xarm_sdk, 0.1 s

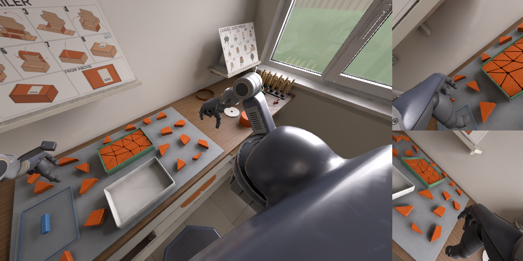R 383 -380 218, 0 0 -100, 99 17 0, 47, tips 15 4 125, 15 89 126, 6 44 74, -10 40 66, -22 39 60. L 598 200 169, 0 0 -100, -100 0 0, 47, tips 15 -5 124, 15 -89 125, 6 -44 74, -10 -40 66, -22 -39 60. Base. Head -40 47. Camera 94 -52 627, 52 -44 -73, -65 -76 0
right.set_servo_cartesian([383.5, -380.3, 218.2, -179.8, 0.2, 99.8])
right.set_gripper_position(418)
right.move_thumb(14.9, 4.3, 124.6)
right.move_index(14.7, 89.3, 125.9)
right.move_middle(6.0, 43.6, 74.1)
right.move_ring(-9.9, 40.1, 65.9)
right.move_little(-21.7, 39.2, 59.7)
left.set_servo_cartesian([597.9, 199.9, 168.7, -180.0, 0.0, -90.0])
left.set_gripper_position(413)
left.move_thumb(15.4, -4.6, 124.2)
left.move_index(15.1, -89.1, 125.3)
left.move_middle(6.1, -43.5, 74.5)
left.move_ring(-10.0, -40.1, 65.8)
left.move_little(-21.6, -38.9, 59.6)
base.move(0.0, 0.0, 0.0)
head.move(-40.5, 47.1)

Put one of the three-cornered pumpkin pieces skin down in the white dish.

right.set_servo_cartesian([383.2, -379.6, 204.1, -179.8, 0.2, 99.8])
right.move_thumb(14.8, 4.4, 124.6)
right.move_index(14.7, 89.4, 125.8)
right.move_middle(6.0, 43.6, 74.5)
right.move_ring(-10.3, 40.2, 66.3)
right.move_little(-21.4, 38.4, 59.8)
left.set_servo_cartesian([598.2, 200.0, 154.5, -180.0, 0.0, -89.9])
left.move_thumb(15.3, -5.2, 124.5)
left.move_index(15.1, -89.0, 125.6)
left.move_middle(6.6, -43.5, 74.4)
left.move_ring(-9.9, -39.5, 66.2)
left.move_little(-21.4, -39.0, 59.6)
base.move(0.0, 0.1, 0.0)
